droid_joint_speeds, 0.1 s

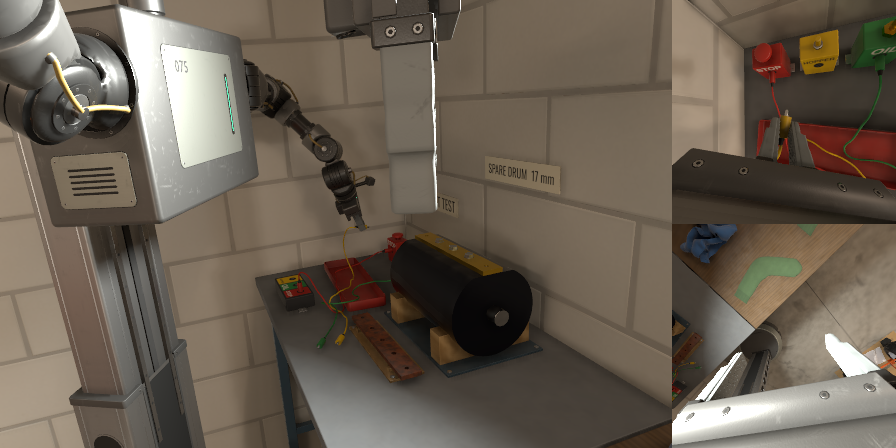R joints -34 136 37 105 -73 34 138, 475 -417 535, 0 0 -100, 0 -100 0, 110. L joints 87 103 -134 107 -28 -37 94, 238 709 180, 22 43 -87, 25 -89 -38, 14. Torso joints 937. Base. Camera 487 -688 577, -22 94 -26, 97 21 -9

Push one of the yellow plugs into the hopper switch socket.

[0.04, -0.01, 0.01, 0.04, -0.02, 0.00, 0.02, 0.00, -0.96, -1.11, 0.02, -0.63, 0.67, -0.11, 1.26, 1.00, -0.003, 0.000, 0.000, 0.00]
